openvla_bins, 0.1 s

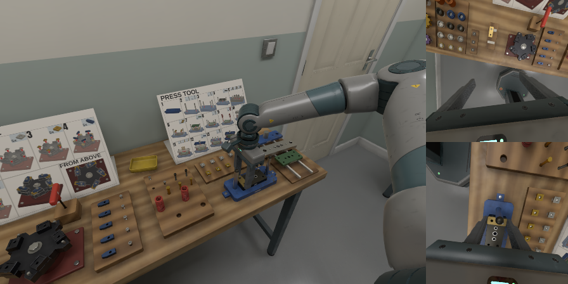R 108 137 724, 0 79 61, -47 -54 70, 55. L -502 195 230, 0 80 60, 68 -44 59, 128. Base. Camera 1421, 0 -79 -61

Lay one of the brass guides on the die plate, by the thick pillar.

128 129 128 128 128 128 90 128 128 128 128 128 128 255 128 128 128
